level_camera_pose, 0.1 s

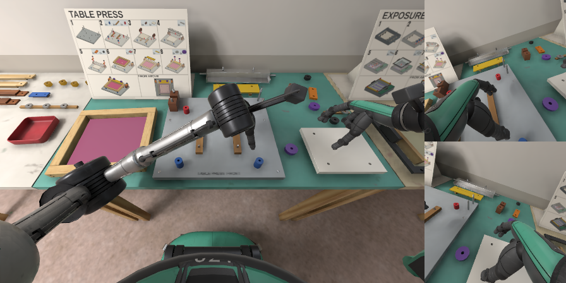R 337 346 280, -35 94 1, 9 2 100, 85, tips 15 -3 124, 23 97 125, 6 96 125, -10 40 66, -22 39 60. L 103 345 279, 36 93 1, 8 -2 -100, 85, tips 15 4 125, 24 -97 126, 6 -97 126, -10 -40 66, -21 -39 60. Base. Head 0 46. Camera 440, 0 82 57, 100 0 0
R584587320465594501509502600085t500500500i500500500m500500500r500500500l500500500 L526586320536593501508498400085t500500500i500500500m500500500r500500500l500500500 B500500500 E500500

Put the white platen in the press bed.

R585587320465594501509502600085 Ll501500500 B494456499
